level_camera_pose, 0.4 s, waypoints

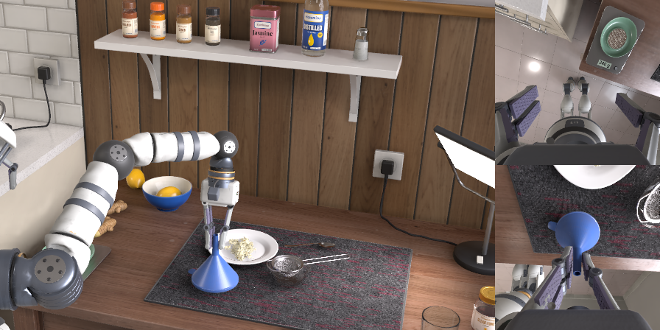R -51 859 1529, -6 96 -27, 98 0 -20, 16. L -581 723 1504, 0 100 0, 100 0 6, 120. Camera 998, 1 40 92, 100 -3 0
R487715632494596473598500480016 L355681626500600500600500506120

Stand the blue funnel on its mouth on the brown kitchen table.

R450716634494596473598500480011
